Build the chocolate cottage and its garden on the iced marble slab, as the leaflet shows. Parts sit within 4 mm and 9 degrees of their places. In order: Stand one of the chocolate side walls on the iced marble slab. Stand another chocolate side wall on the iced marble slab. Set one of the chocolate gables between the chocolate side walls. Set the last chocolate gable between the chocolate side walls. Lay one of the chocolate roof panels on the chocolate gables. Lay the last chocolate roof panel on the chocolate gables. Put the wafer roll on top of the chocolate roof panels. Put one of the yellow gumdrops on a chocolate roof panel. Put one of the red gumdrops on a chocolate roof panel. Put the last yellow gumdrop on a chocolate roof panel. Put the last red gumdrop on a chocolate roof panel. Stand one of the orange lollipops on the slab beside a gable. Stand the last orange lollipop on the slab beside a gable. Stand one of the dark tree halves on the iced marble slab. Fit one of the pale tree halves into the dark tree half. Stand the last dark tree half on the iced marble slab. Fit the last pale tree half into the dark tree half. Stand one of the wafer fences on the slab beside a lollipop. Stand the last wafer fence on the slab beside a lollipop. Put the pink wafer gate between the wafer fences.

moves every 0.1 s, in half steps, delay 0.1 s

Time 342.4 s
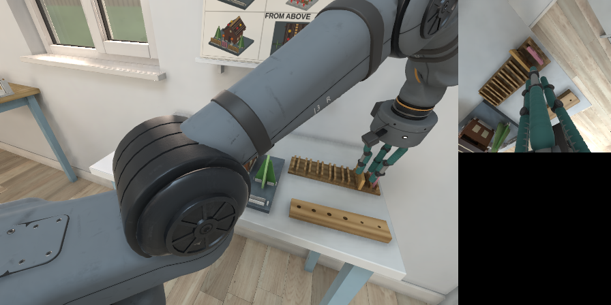C534 R594592361507598519593501462026e541501318

hold
hold
R499500502
R499500502
R498500504
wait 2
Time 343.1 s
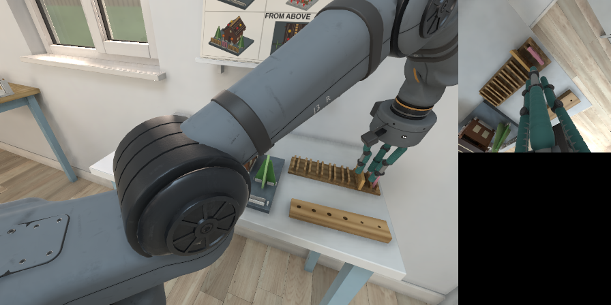C534 R594592361507598519593501463026e541500318

hold
R500504500
R502512501498500499500
R503520503
R502526505
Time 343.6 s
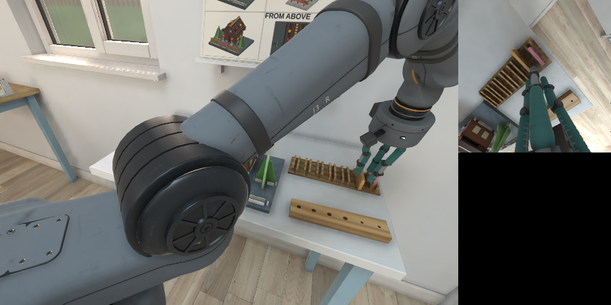C534 R594594362507598519593500462026e541501319

R502526505
R500520504
R501510503
hold
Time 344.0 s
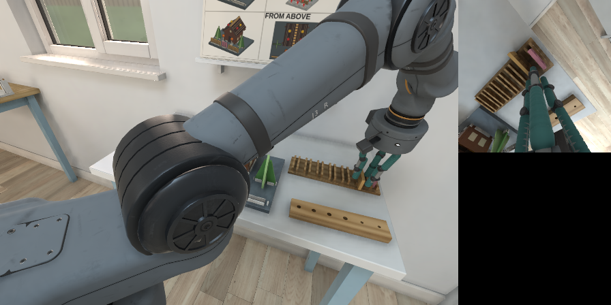C534 R595599363507598519593500463026e542504320

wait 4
R501500498
hold
hold
hold
R500500500500498500485
hold
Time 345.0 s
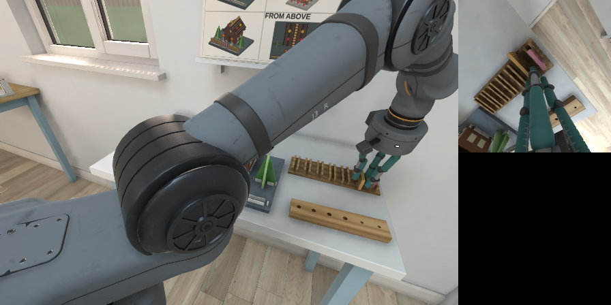C534 R595599363508598519593500463026e542504320

R500500500500500500500
hold
hold
hold
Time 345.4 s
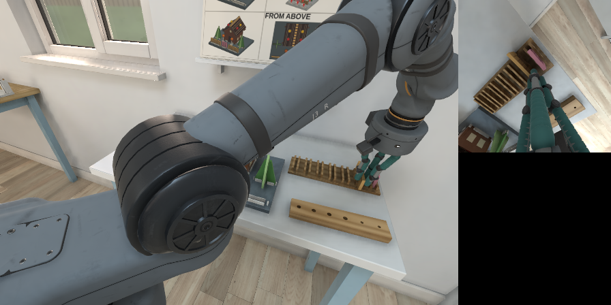C534 R595599362507598519593500463015e543504320

R500500500500500500496
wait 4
R500486500
R500472500
R496458498500496500500
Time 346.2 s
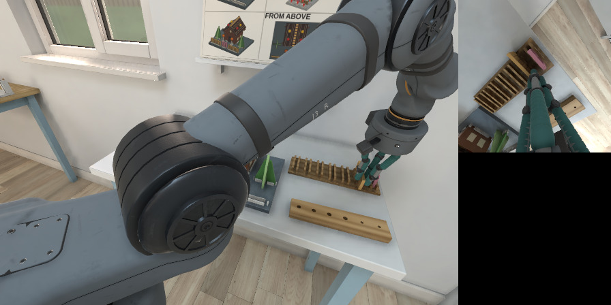C534 R595598363507598519593500463014e542504320

R493448497500490500500
R488434493500480500500
R480424491499470502500
R472418488499466502500
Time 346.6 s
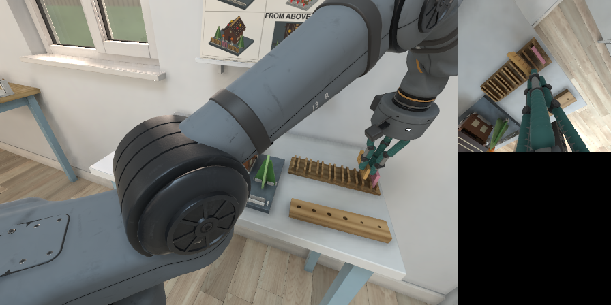C534 R593586362507598520596499471014e540498318

R465420485499464502500
R452424484499464502500
R443432485499464502500
R433444483499464502500
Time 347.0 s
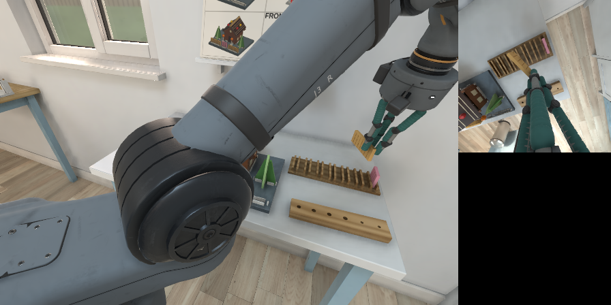C534 R586569359501598521600499497014e535489313

R425454483498464504500
R416468482498464504500
R413480481499464502500
R410492482499464502500
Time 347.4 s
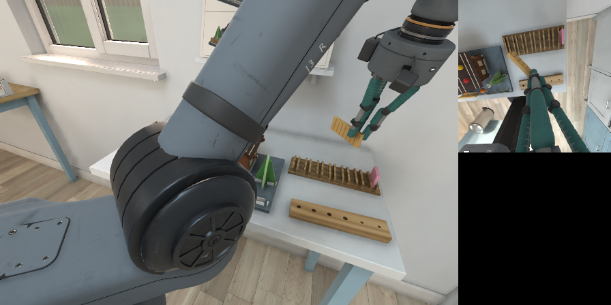C534 R570558355495598520597499524014e525479308

R409502484497464503500
R409512484498462504500
R411520484498462504500
R414526483499464502500e466486477
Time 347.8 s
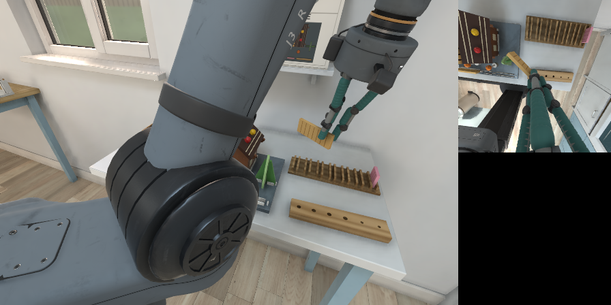C534 R550558352490598518587500550014e513471302

R416532484499464502500
R422542485499464502500
R429552488499464502500
R439564490499464502500
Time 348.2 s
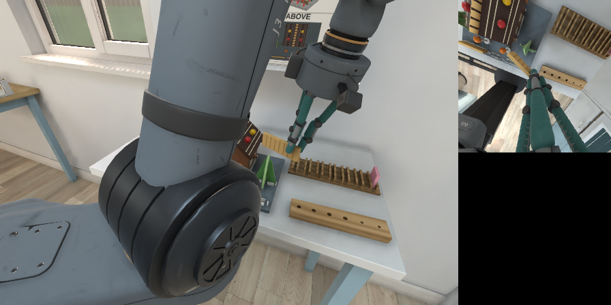C534 R532565348485598514570500572014e506468298

R449572492499466502500
R462578493500466500500
R474576494500468500500
R486564496500478500500
